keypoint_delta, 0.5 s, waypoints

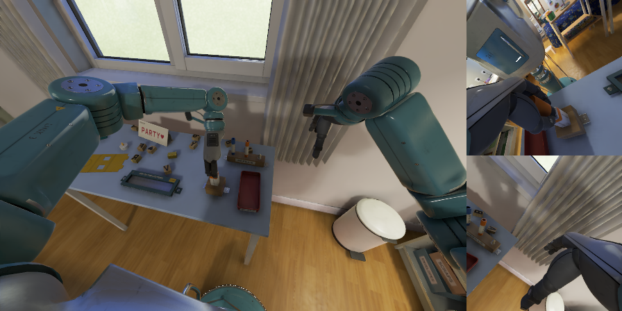R 238 300 344, 0 100 0, 29 0 96, 96, tips 15 -12 123, 21 106 124, 4 106 125. L -69 422 334, 0 100 0, -5 0 100, 21, tips 15 -30 123, 24 -66 125, 6 -66 124. Base. Camera 547, 0 73 69, 100 0 0

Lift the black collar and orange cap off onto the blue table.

R499499499501500501501500501 L500500500478499470520499528t502483495i499508498m500509497 B500500500
